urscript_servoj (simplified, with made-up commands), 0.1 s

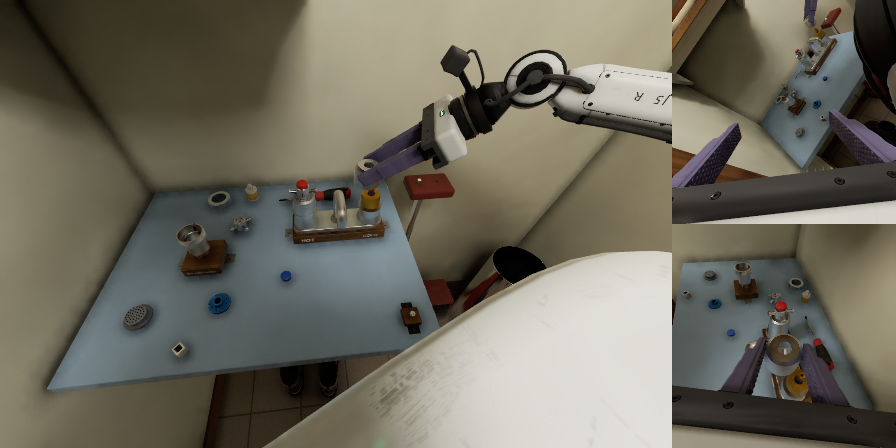R joints 47 97 -46 121 -63 44 -30, 457 -296 207, 52 55 -65, 72 -70 -1, 51. L joints -10 39 100 141 -43 110 -43, 205 315 331, 70 -60 -38, -68 -42 -60, 128. Torso joints 350. Base. Head -30 48. Camera 139 -39 498, 58 -33 -74, -50 -87 0
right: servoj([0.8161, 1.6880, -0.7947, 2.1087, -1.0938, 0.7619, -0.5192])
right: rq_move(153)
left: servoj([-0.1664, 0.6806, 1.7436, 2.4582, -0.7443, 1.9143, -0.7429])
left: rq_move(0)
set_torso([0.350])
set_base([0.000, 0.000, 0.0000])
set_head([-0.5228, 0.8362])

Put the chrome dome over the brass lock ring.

right: servoj([0.7850, 1.6903, -0.8144, 2.0681, -1.1478, 0.7131, -0.4781])
right: rq_move(179)
set_base([0.000, 0.000, 0.0002])
